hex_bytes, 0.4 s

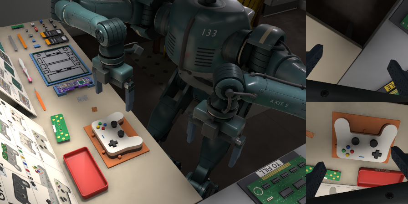R -86 571 701, 0 100 0, 78 0 -62, 110. L 175 580 523, 0 100 0, 78 0 -62, 110. Base. Camera 725, 3 64 77, 100 -5 0

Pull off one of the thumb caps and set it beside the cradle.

80F7E582776C85A8FF5D17E973B81B8008019395D17FB7FE800
